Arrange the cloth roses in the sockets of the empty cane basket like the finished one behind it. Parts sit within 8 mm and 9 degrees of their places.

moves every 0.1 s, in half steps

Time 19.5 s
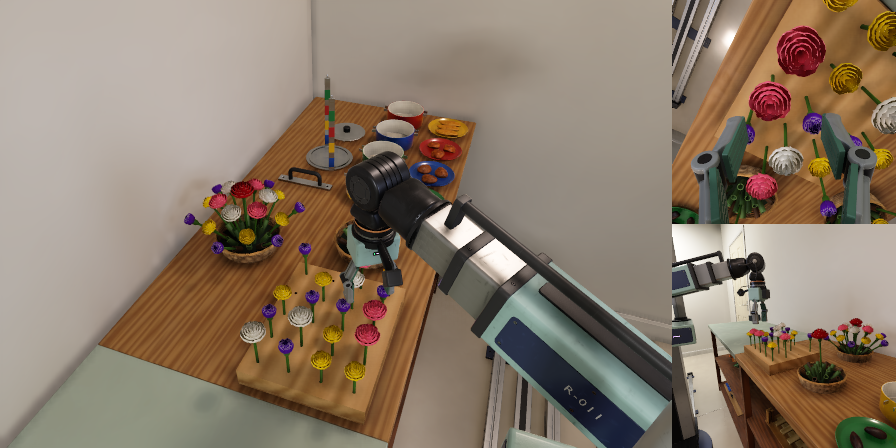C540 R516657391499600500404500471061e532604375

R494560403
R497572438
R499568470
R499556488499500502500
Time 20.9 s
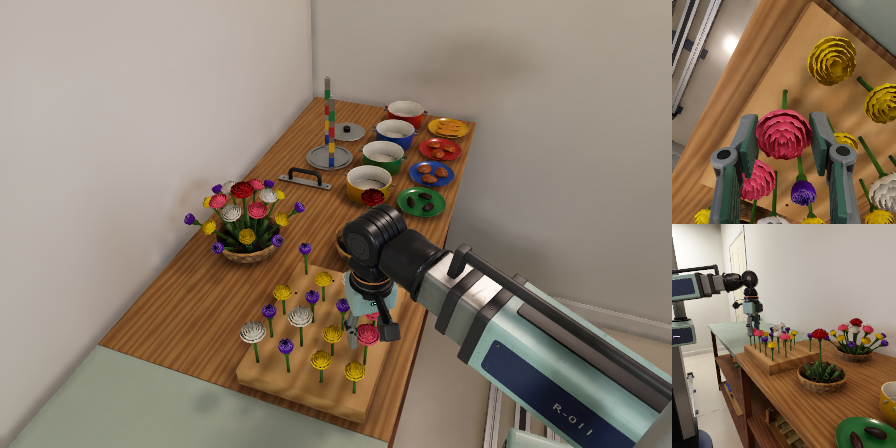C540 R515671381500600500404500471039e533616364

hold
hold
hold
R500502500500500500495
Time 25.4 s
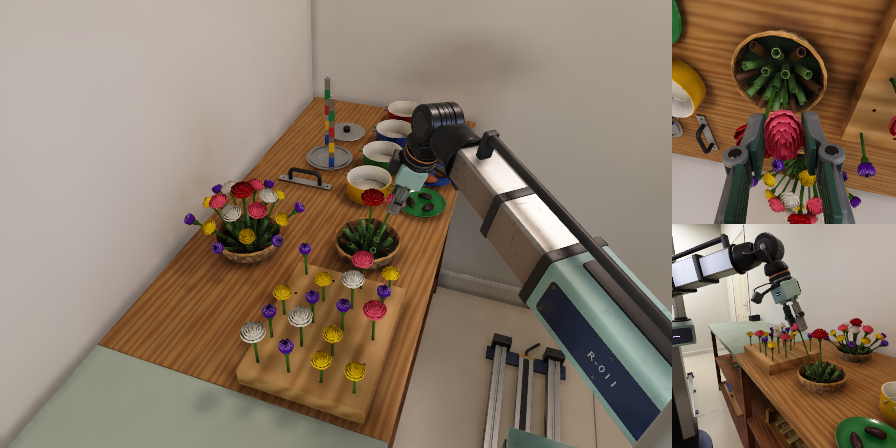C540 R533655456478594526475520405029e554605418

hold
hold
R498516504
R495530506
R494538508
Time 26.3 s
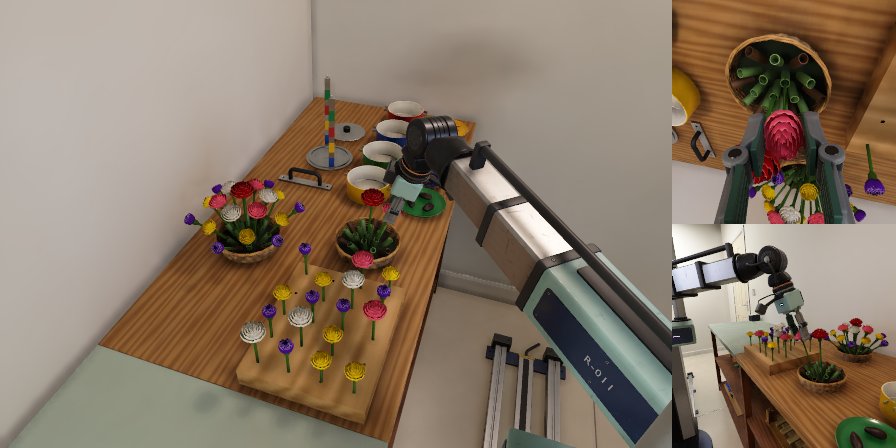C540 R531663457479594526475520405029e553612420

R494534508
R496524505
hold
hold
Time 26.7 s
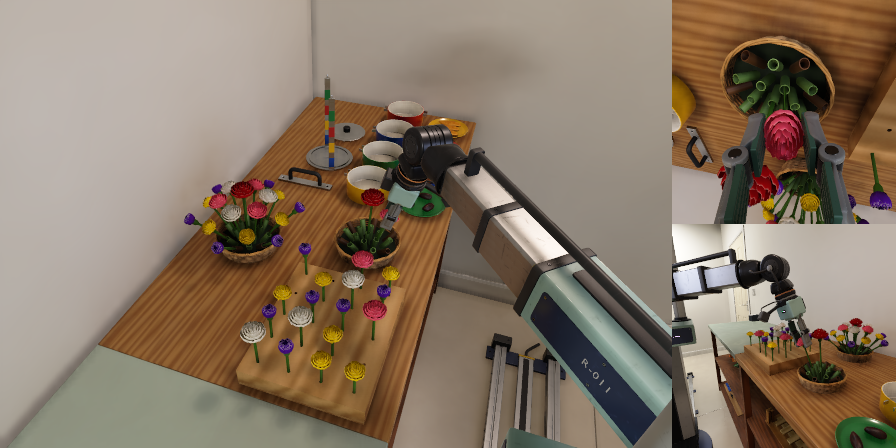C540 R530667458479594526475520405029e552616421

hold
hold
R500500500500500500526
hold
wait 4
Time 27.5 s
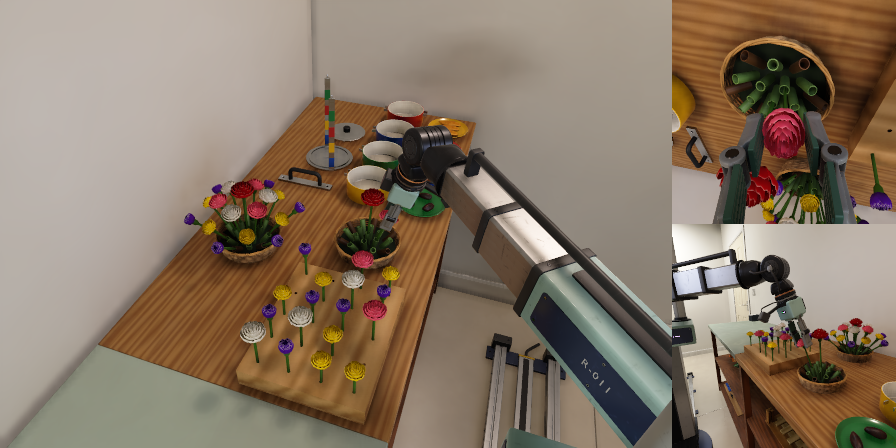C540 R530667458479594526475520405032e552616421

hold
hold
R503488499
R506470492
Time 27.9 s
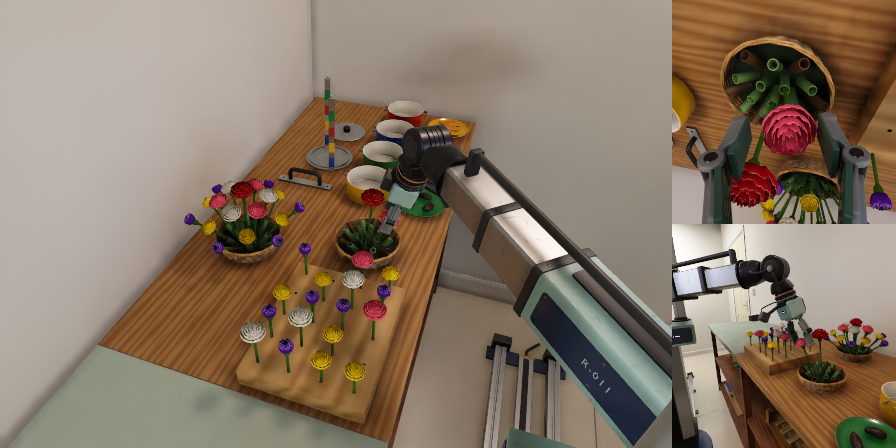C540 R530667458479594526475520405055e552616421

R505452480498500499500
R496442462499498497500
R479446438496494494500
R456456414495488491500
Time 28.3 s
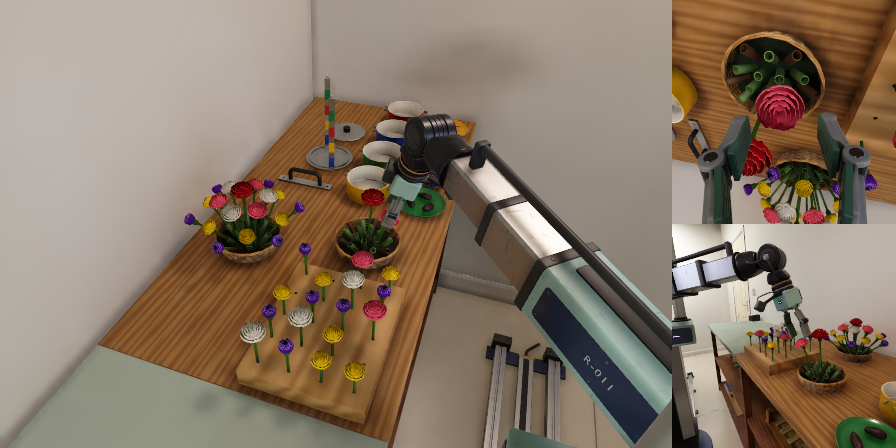C540 R530659454479595525476520405055e552609417

R437472396491482487500
R425484385490480484500
R418492382488478483500
R414498380488478483500
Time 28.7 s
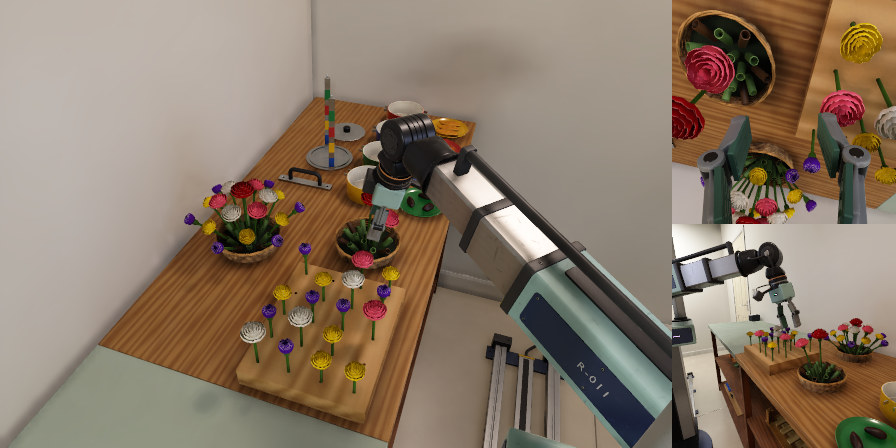C540 R520656437485597519486517402055e541605405

R414500380487476485500
R413502382487476485500
R413502382486476487500
R413504382486476487500
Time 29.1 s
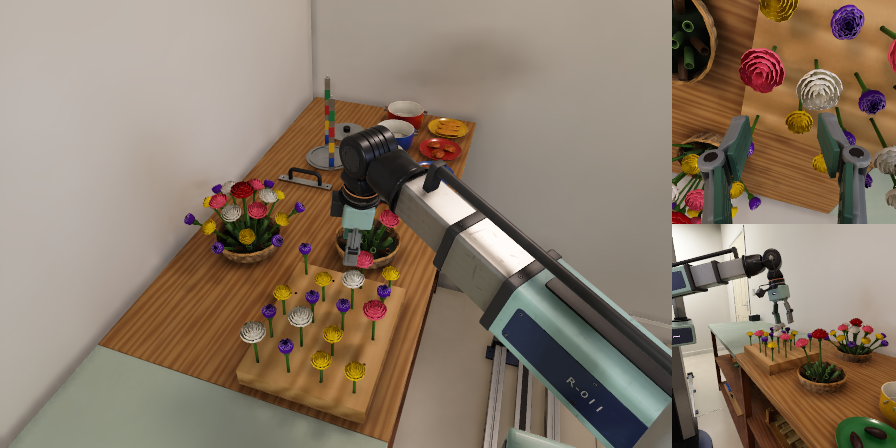C540 R507656419491599512500512401055e527604393

R413506382486476487500
R413510382486476487500
R419520389486478488500
R428532402488482492500
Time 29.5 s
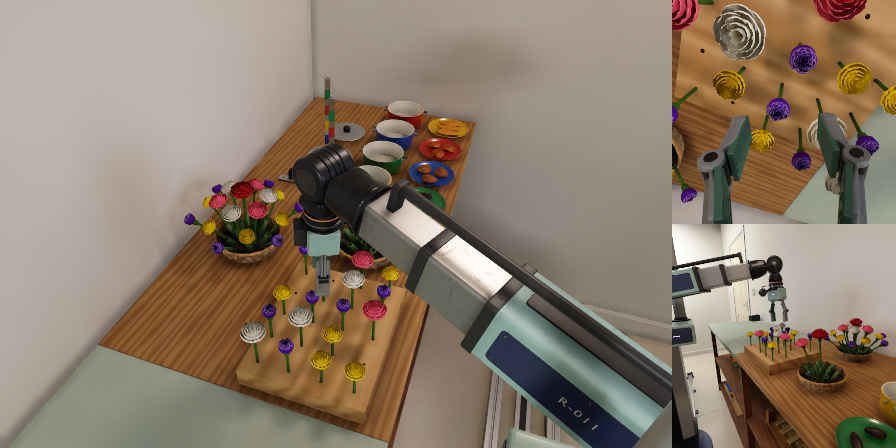C540 R493657401497600504513504401055e513605381

R446548424492486494500
R466562452495492497500
R481564475
R494558490
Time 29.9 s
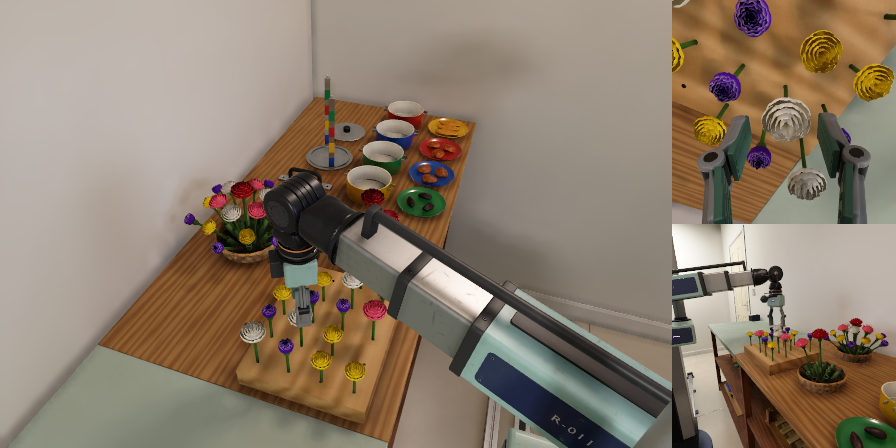C540 R486665391500600501519501402055e505611375

R497542496
hold
hold
R500504500
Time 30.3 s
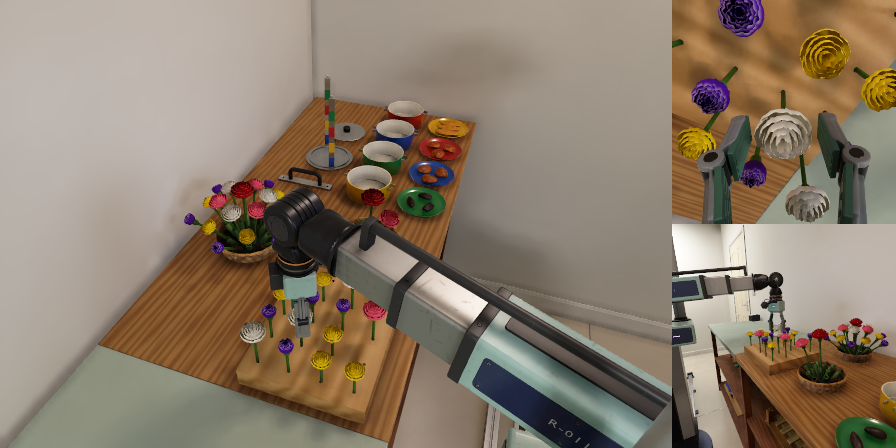C540 R486671391500600500519500402055e505616375

hold
hold
R500500500500500500472
hold
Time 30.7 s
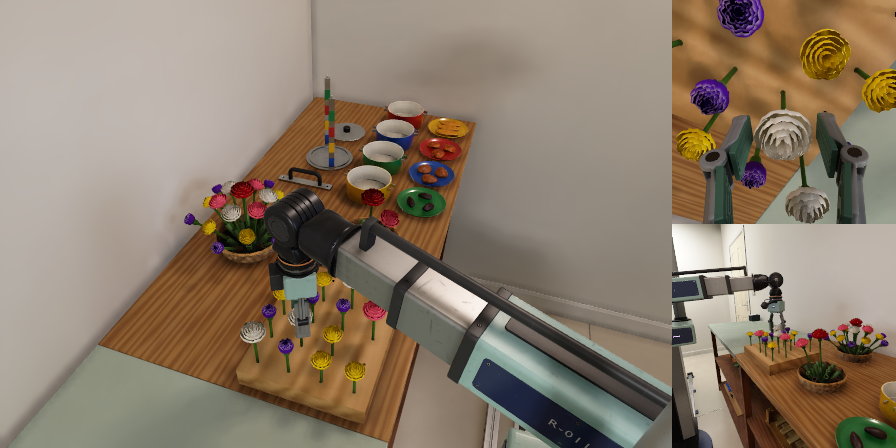C540 R486671391500600500519500402046e505616375

hold
hold
hold
hold
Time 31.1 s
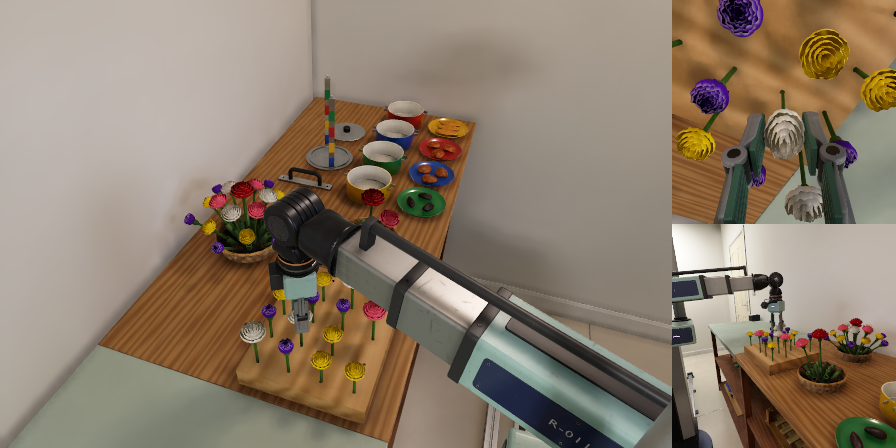C540 R486671391500600500519500402029e505616375

R500502500500500500495
hold
hold
hold
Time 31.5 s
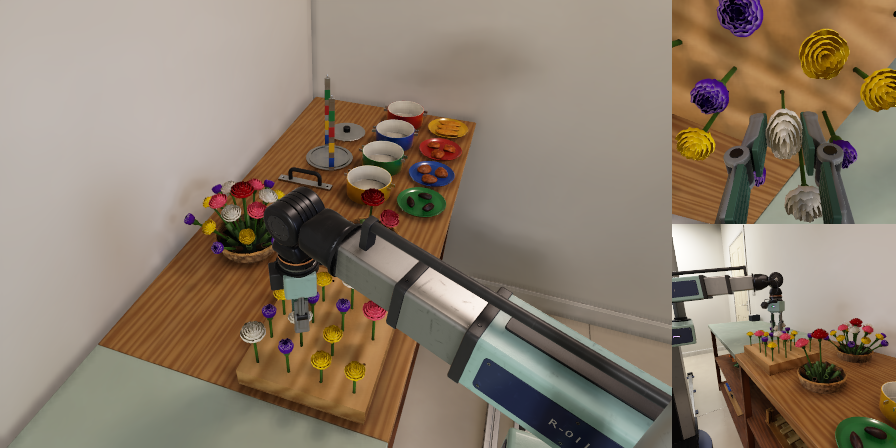C540 R486671391500600500519500402027e505616375

R500502500500500500496
R500502500500500500490
R500502500500500500510
hold
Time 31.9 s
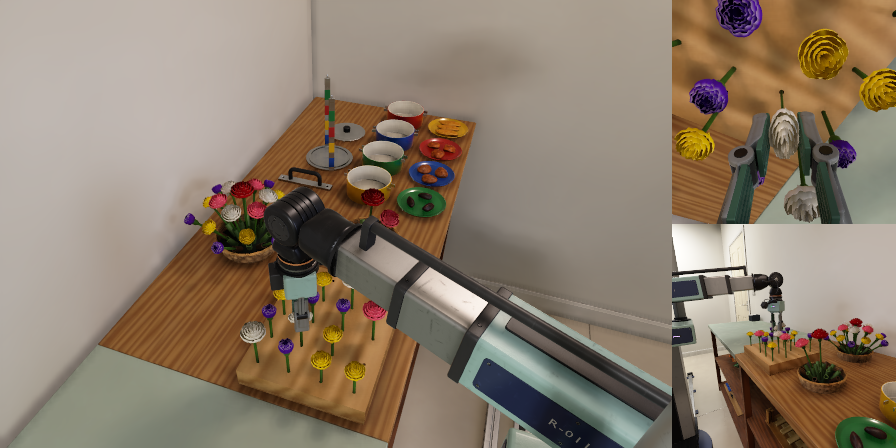C540 R486671390500600499519500402022e505616375

R499502502
hold
R500500500500500500490
hold
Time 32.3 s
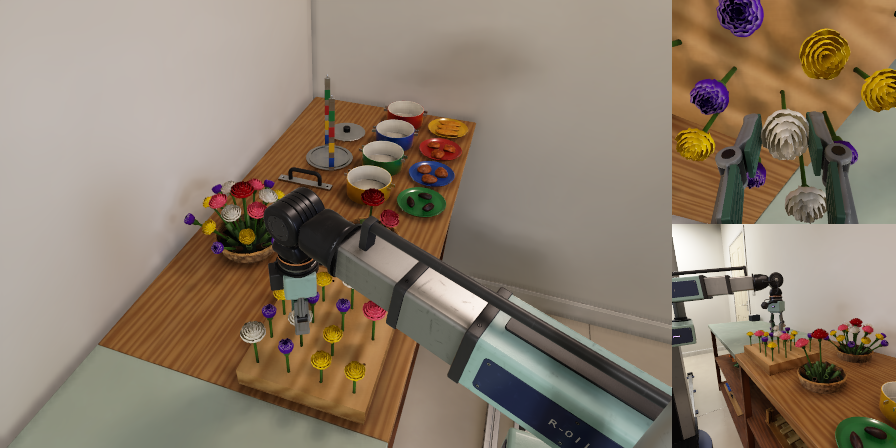C540 R486671391500600500519500402036e505616375

hold
hold
hold
R499500502501500498492
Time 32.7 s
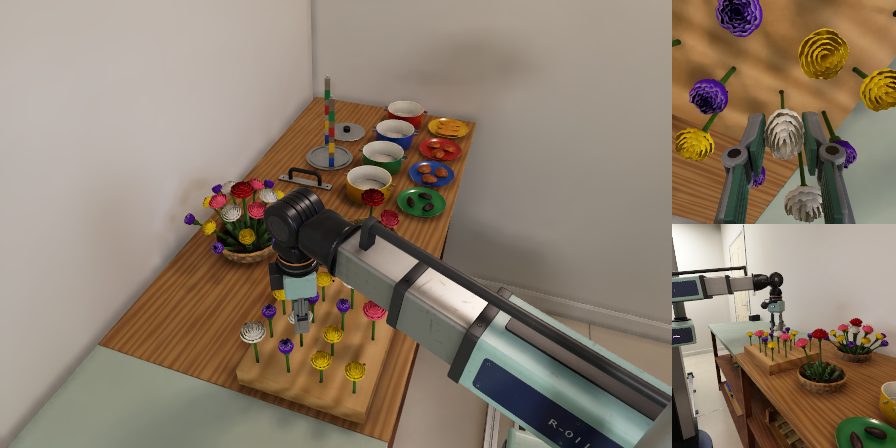C540 R486671391500600499519499402029e505616375

hold
hold
R502500501502500501500
hold
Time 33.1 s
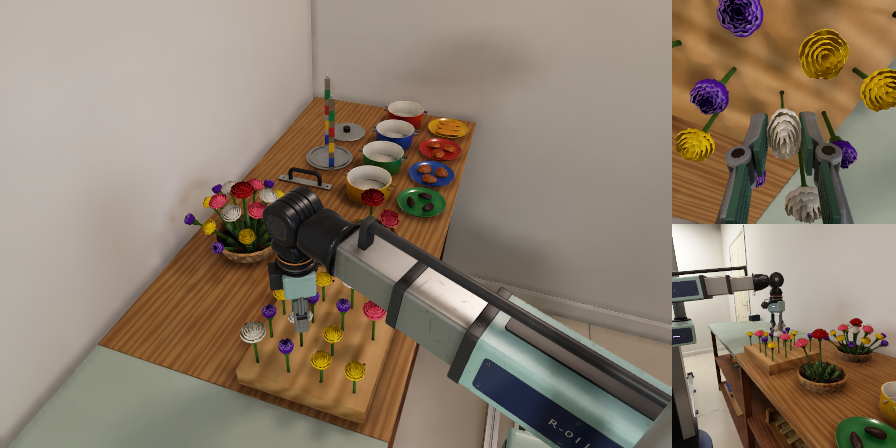C540 R486671391500600499519499402025e505616375

hold
hold
hold
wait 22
R497478501
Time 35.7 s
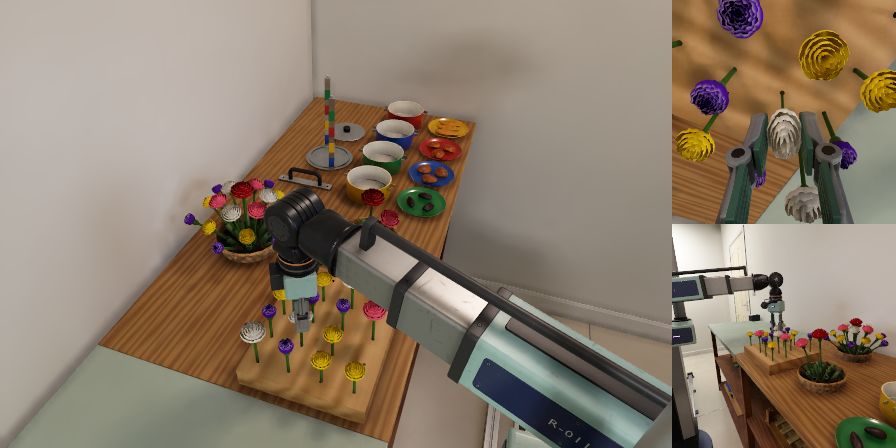C540 R486671391500600500519500402025e505616375

R498452504
R503416504
R512394508503498499500
R536388522505494498500
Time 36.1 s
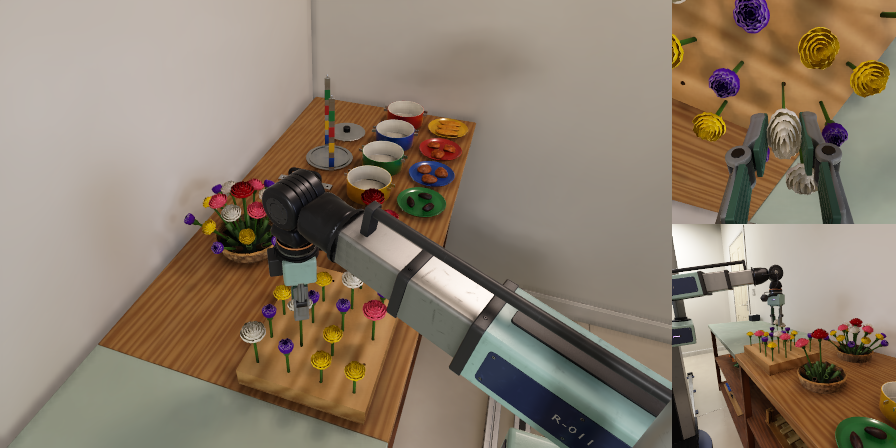C540 R486661391500600500519500402025e505608375

R558392540509488495500
R569406567514482494500
R566422593517478493500
R552442617518474491500
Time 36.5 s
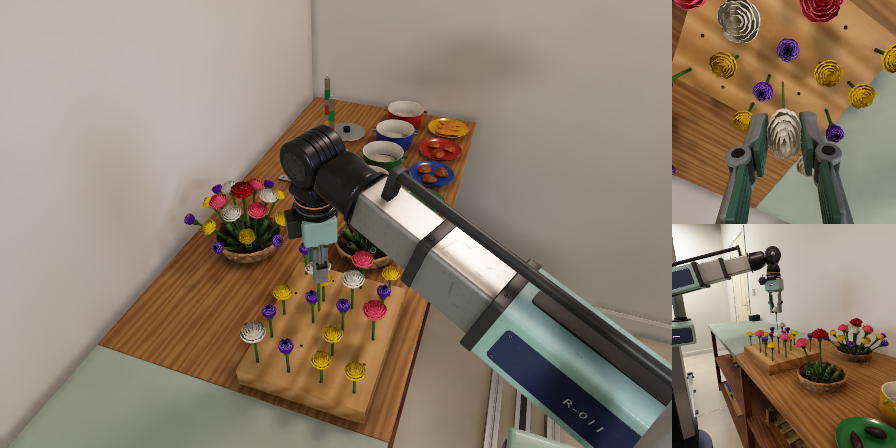C540 R495645399502600506527506404025e512595379

R540460636519474489500
R540482646520474487500
R544502646518474486500
R551520645518474486500
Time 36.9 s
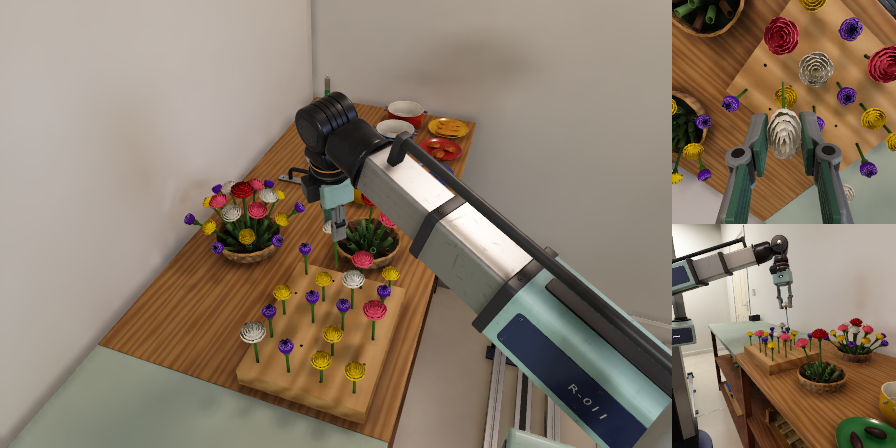C540 R501641418505599515539512409025e514591393

R555534643518474486500
R555546638518476486500
R551554628518478486500
R543560603514482489500
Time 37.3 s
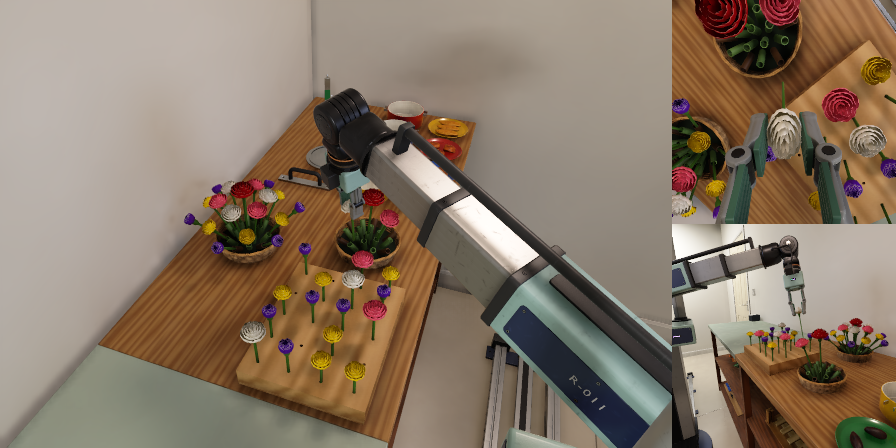C540 R510647442510596526553517417025e519597408

R532562576
R518546545
R509528522
hold
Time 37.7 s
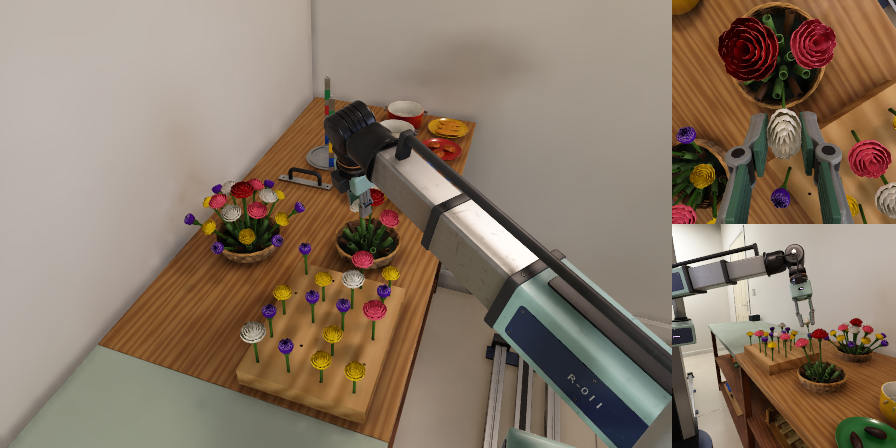C540 R514654452512595530558518420025e521604415

hold
hold
hold
R502514501
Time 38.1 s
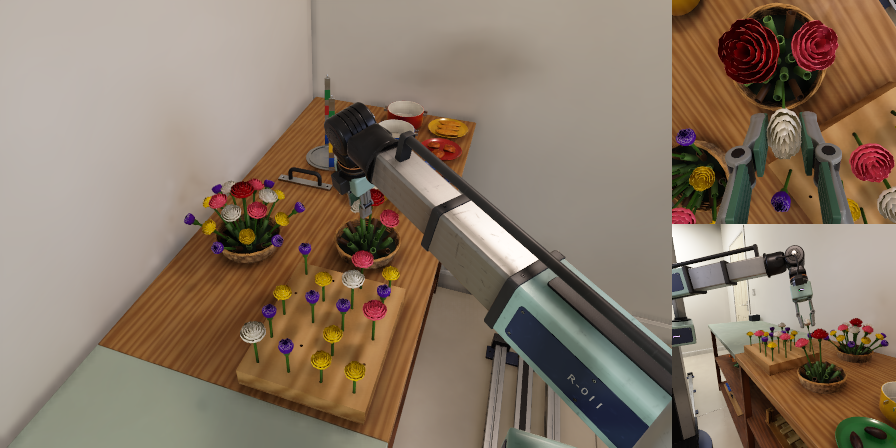C540 R514655452512595530558518420025e521605415

R505528504
R507538508
R506538510
R505538512
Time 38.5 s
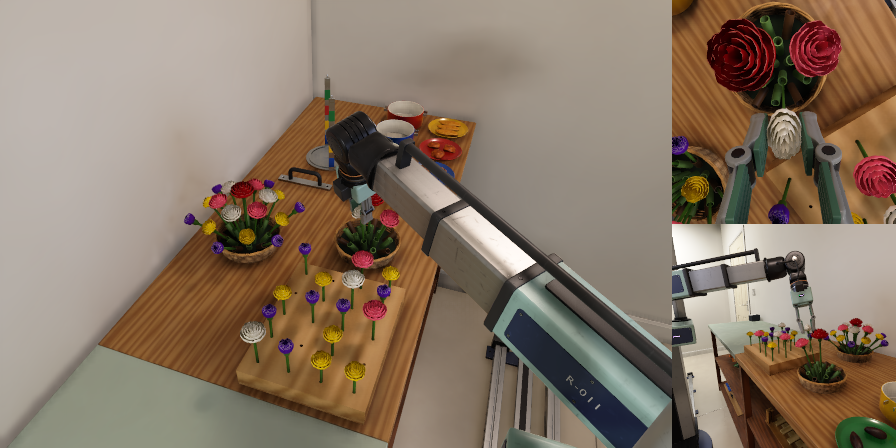C540 R515660453512595530558518420025e522609415

R504540511
R504538511
R504534511
R503524508
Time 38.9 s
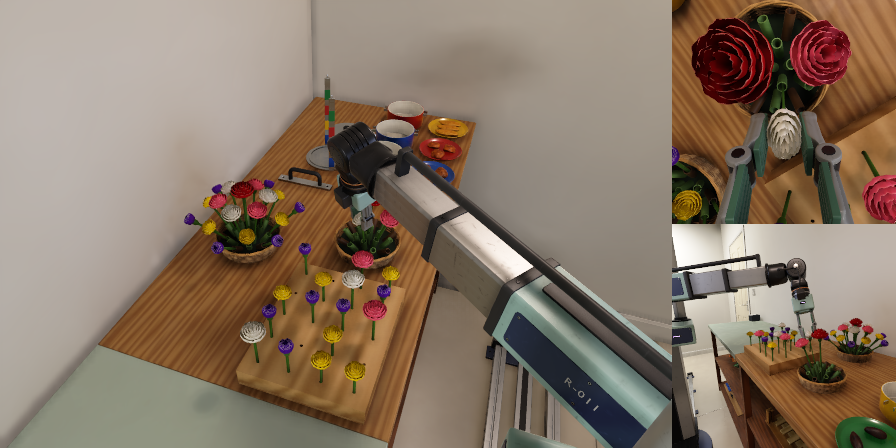C540 R515666455512595530558518420025e522614417

hold
hold
hold
hold
R500500500500500500530
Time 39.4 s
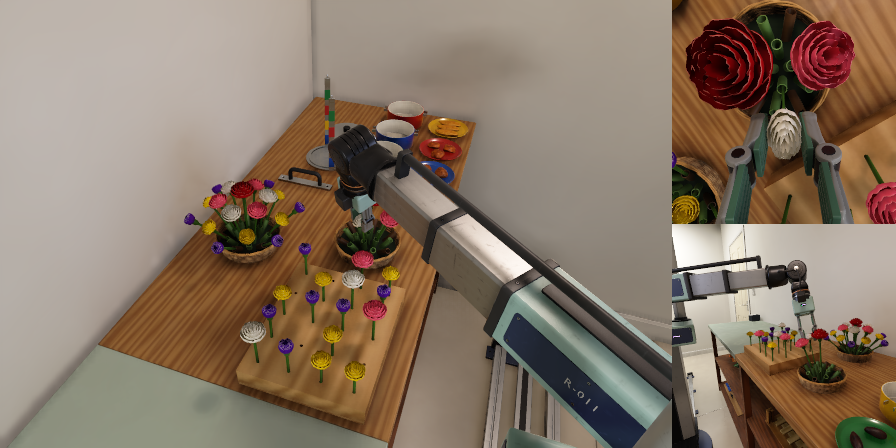C540 R515667455512595530558518420025e523615417

hold
hold
hold
hold
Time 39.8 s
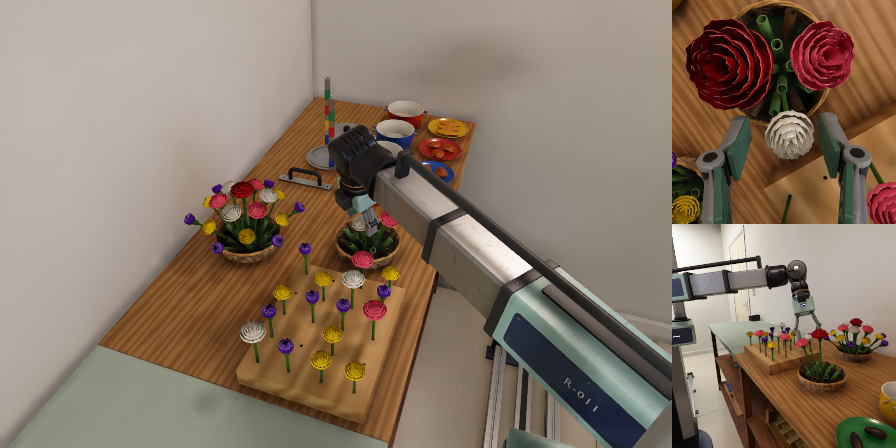C540 R515667455512595530558518420055e523615417

hold
R500488496
R496466489
R494448472498500499500
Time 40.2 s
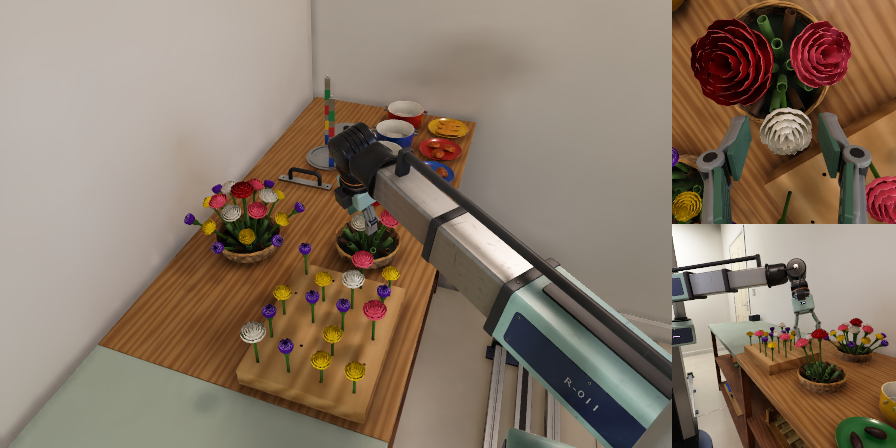C540 R515666455512595530558518420055e523614417

R490438448494500499500
R486446415487500498500
R483460385482500500500
R481480362479500498500
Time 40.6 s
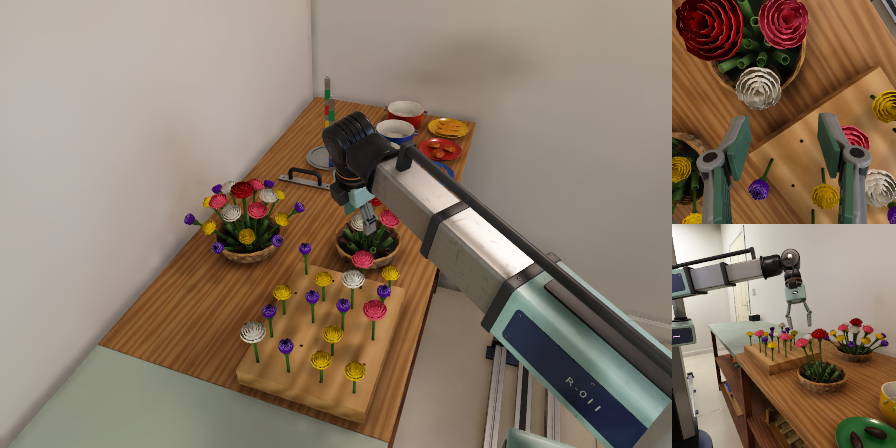C540 R513657444512596526558514420055e521606410

R482496351476500499500
R484512356476502499500
R486528370478502500500
R489546401483502498500
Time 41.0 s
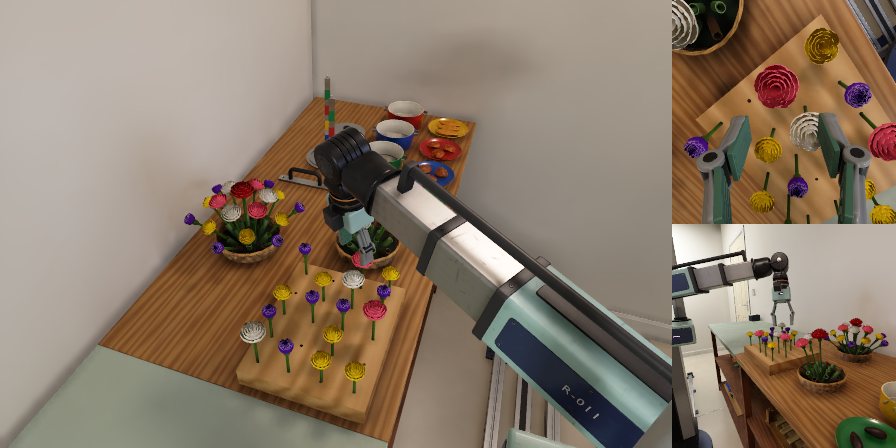C540 R511658420512598513557503418055e520606395

R491564436489500499500
R496570467494500499500
R497564487
R500546496
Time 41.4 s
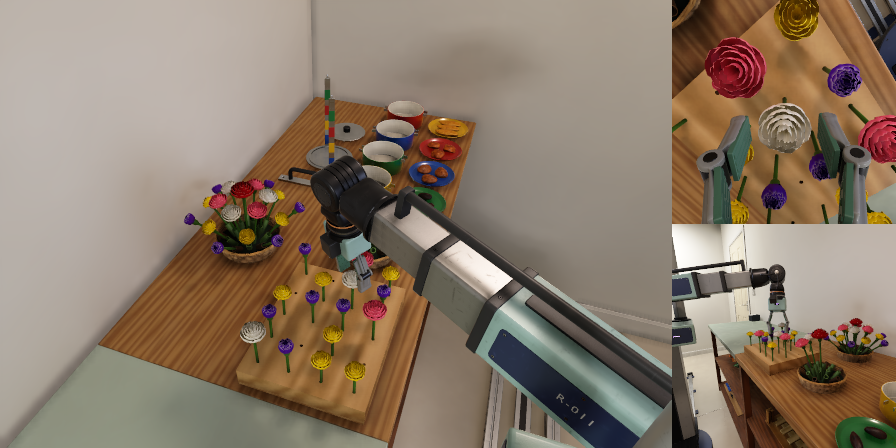C540 R510667414513599509557500418055e519614390

R499526497
hold
R500504500
hold
hold
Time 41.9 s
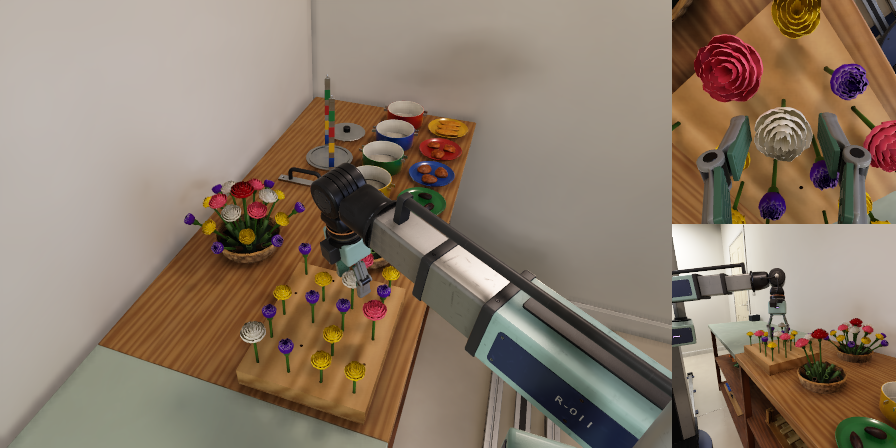C540 R510671414513599509557500418055e519616390

R500500500500500500471
hold
hold
hold
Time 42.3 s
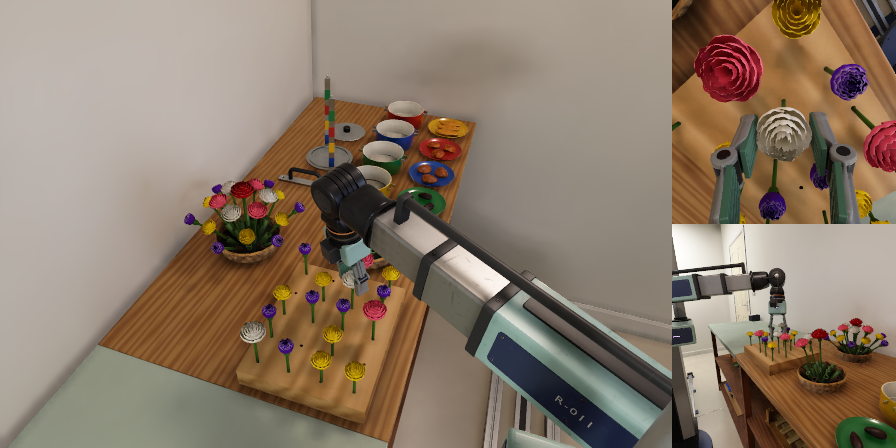C540 R510671414513599509557500418039e519616390

hold
hold
R499502502
hold
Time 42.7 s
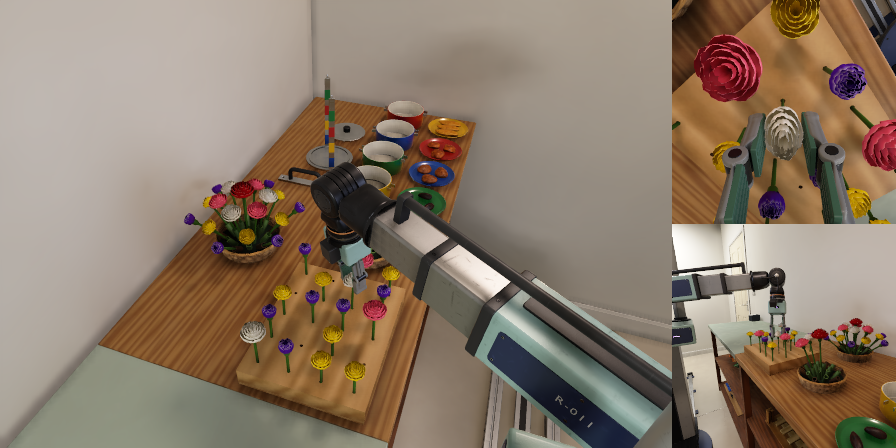C540 R510670414513599509557500418028e519616390

hold
R499480502
R499454502
R504416502
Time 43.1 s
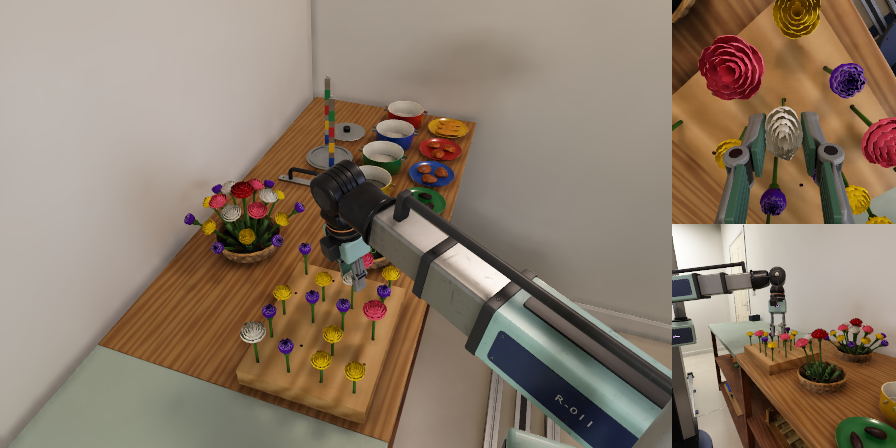C540 R510668414513599509557500418028e519614390

R510388503499500502500
R529374510500500504500
R549370518498500508500
R569378532497500512500
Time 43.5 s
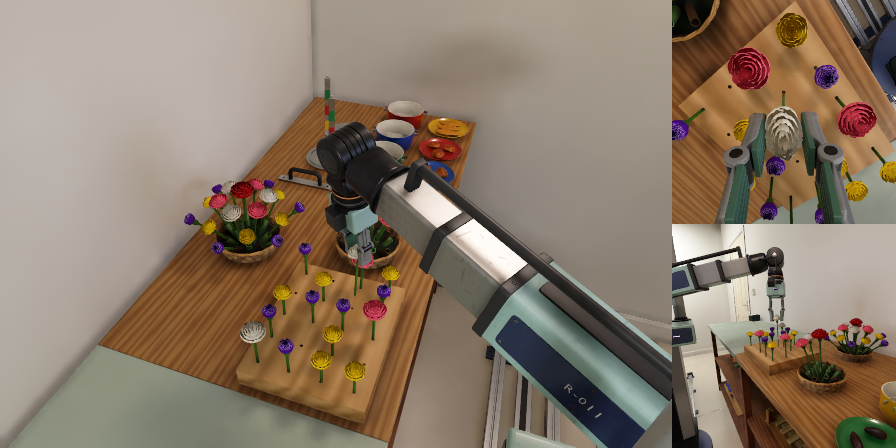C540 R513650415511599509557501418028e522599391

R580388550497500514500
R578408576497500516500
R573426601497500516500
R564448620497500516500
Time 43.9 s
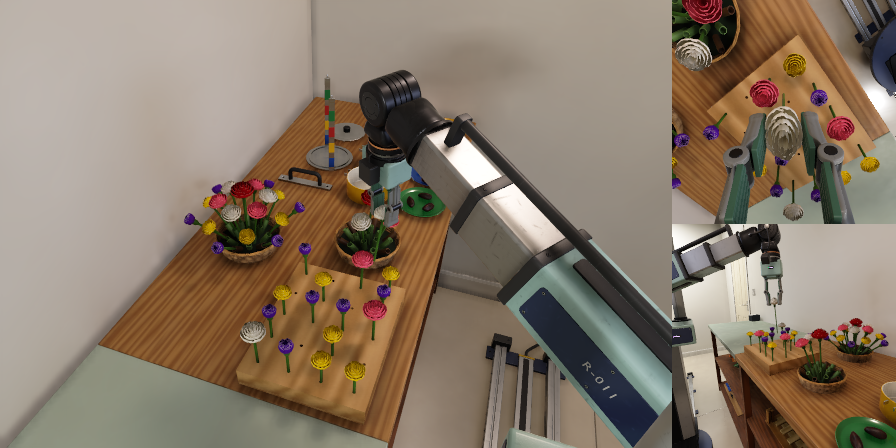C540 R524635425503600507557504418028e536586401

R557462633497500514500
R554474640497500514500
R550484643497500514500
R548496644497502516500
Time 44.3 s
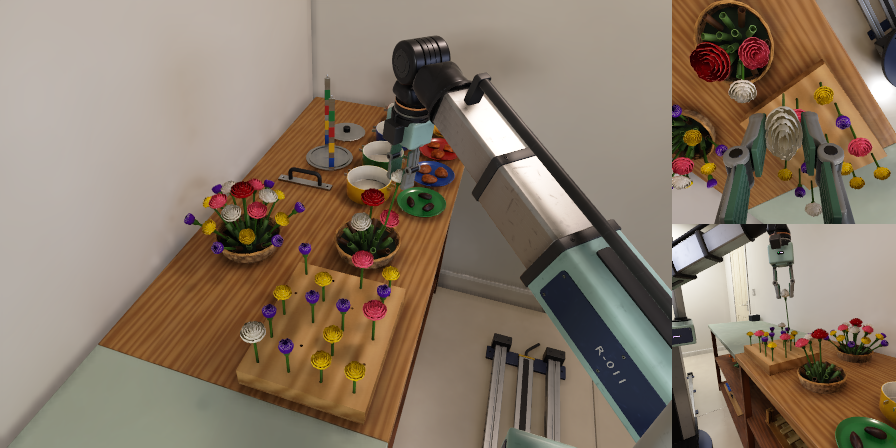C540 R532630443496600505557507418028e546581421

R546510638497502516500
R539538624497500514500
R531566604497500514500
R519598579498500513500
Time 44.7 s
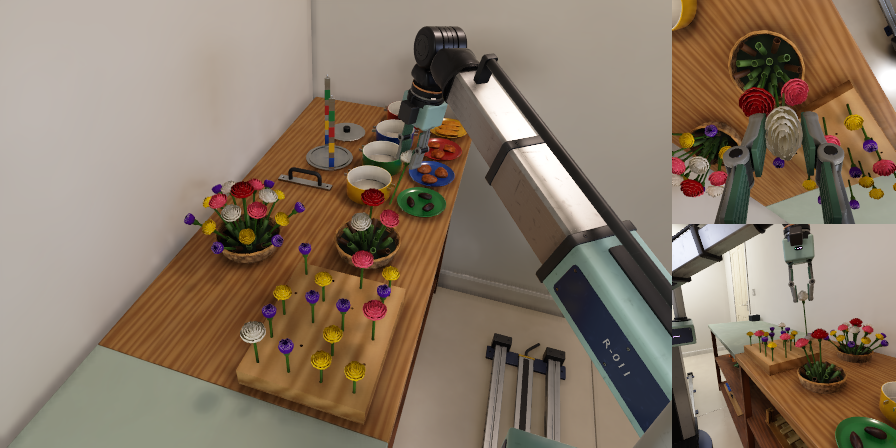C540 R539634466486599503556510418028e555584441

R508616557498500513500
R498612537
R492596521499500506500
R493564510
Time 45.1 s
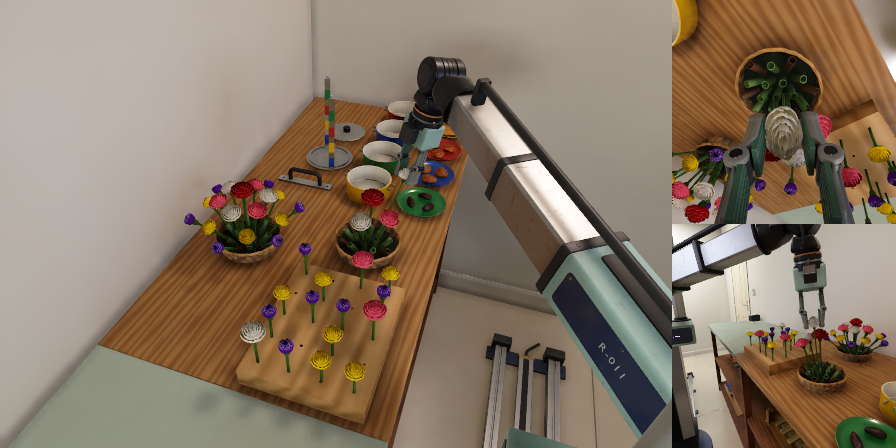C540 R540651473481598501555512417028e558599449

hold
hold
hold
hold
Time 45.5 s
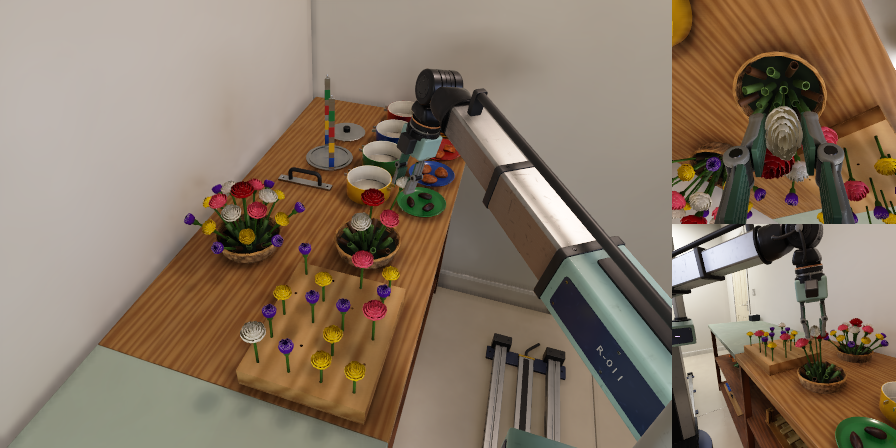C540 R539655474480598502555512417028e558603449

hold
R494514499
R492526498
R488536497
R488538497
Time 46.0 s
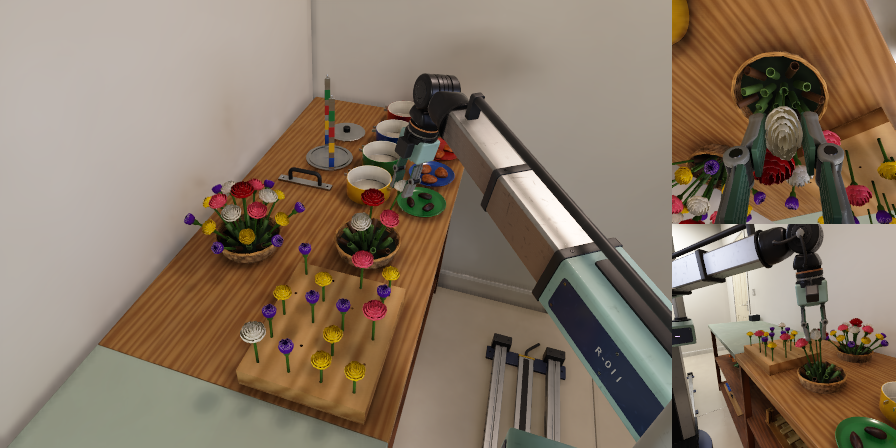C540 R538658473480598502555512417028e557605449

R488538497
R488540497
R489538499
R490534497
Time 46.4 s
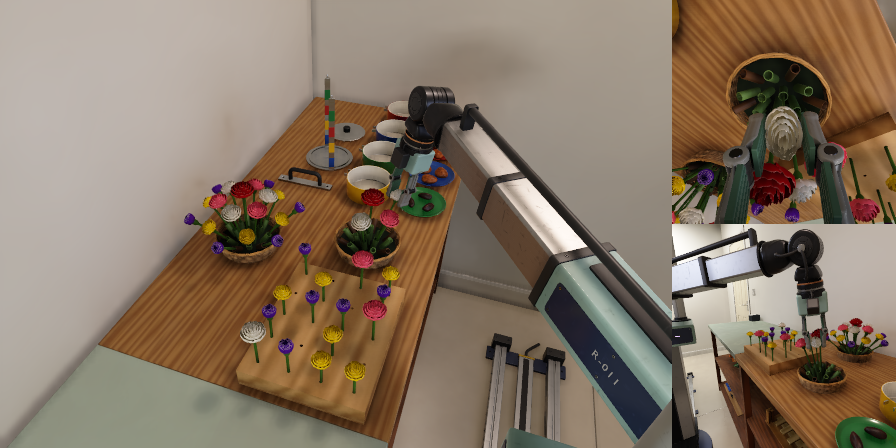C540 R537663473480598502555512417028e555611448

R494524499
R496514498
hold
hold
